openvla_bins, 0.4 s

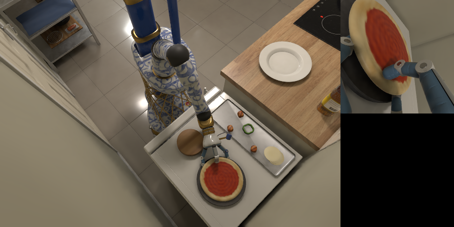R 224 243 1057, 24 96 -18, -86 12 -49, 79, tips 0 -65 146, -13 -7 122, -57 30 147. Base. Camera 1135, -11 -42 -90

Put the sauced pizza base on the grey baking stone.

128 129 128 132 127 128 140 128 128 128 133 130 132 128 128 128 128 128 128
